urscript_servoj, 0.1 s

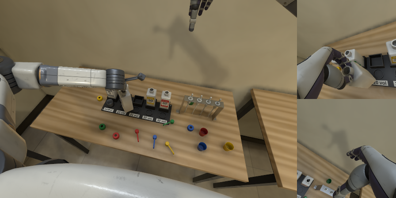R joints 104 18 -75 82 -113 94 -120, 625 -26 573, 0 0 -100, 100 0 0, 96, tips 15 -12 123, 21 106 124, 4 106 125, -13 107 122, -28 104 102. L joints 78 53 -101 118 35 -81 103, 521 238 241, 1 0 -100, -90 -45 -1, 19, tips 15 -31 124, 24 -64 125, 6 -64 125, -10 -42 56, -22 -41 51. Torso joints 850. Base. Head 12 54. Camera 122 16 772, 57 13 -81, 22 -98 0
servoj([1.8108, 0.3086, -1.3115, 1.4280, -1.9722, 1.6367, -2.0865]) # right
rq_move(0) # right
set_thumb([0.015, -0.012, 0.123]) # right
set_index([0.021, 0.106, 0.124]) # right
set_middle([0.004, 0.106, 0.125]) # right
set_ring([-0.013, 0.107, 0.122]) # right
set_little([-0.028, 0.104, 0.102]) # right
servoj([1.3558, 0.9229, -1.7594, 2.0623, 0.6122, -1.4168, 1.7917]) # left
rq_move(205) # left
set_thumb([0.015, -0.031, 0.124]) # left
set_index([0.024, -0.064, 0.125]) # left
set_middle([0.006, -0.064, 0.125]) # left
set_ring([-0.010, -0.042, 0.056]) # left
set_little([-0.022, -0.041, 0.051]) # left
set_torso([0.850])
set_base([0.000, 0.000, 0.0000])
set_head([0.2180, 0.9409])

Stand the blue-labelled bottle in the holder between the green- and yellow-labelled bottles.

servoj([1.8088, 0.3105, -1.3117, 1.4314, -1.9729, 1.6353, -2.0846]) # right
servoj([1.3452, 0.7403, -1.6995, 1.8688, 0.7223, -1.6137, 1.9968]) # left
rq_move(244) # left
set_thumb([0.019, -0.057, 0.113]) # left
set_index([0.022, -0.051, 0.121]) # left
set_middle([0.006, -0.051, 0.119]) # left
set_ring([-0.011, -0.042, 0.057]) # left
set_little([-0.021, -0.041, 0.051]) # left
set_torso([0.851])
